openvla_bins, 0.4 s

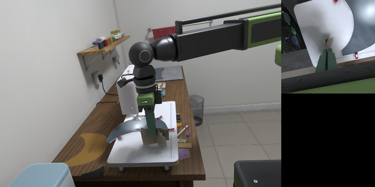R 39 123 677, 15 92 36, 14 -38 92, 3. Camera 1253, -15 -92 -35

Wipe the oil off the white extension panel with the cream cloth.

128 128 128 128 128 128 13
